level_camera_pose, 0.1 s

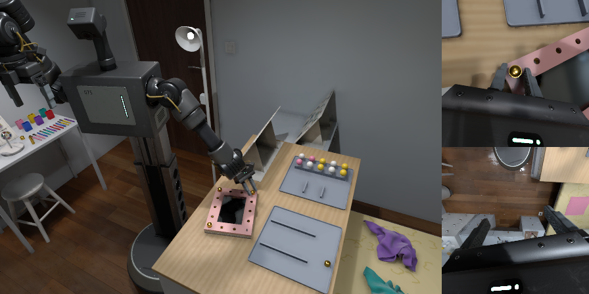R -587 358 770, 0 100 0, 98 0 -21, 110. L 99 1053 1050, 42 77 -48, -75 0 -66, 33. Base. Camera 1100, -4 59 81, 100 6 0
R353590442500600500598500479110 L525763513542577452425500434033 B500500500

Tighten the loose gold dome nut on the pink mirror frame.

L525763512542577452425500434033
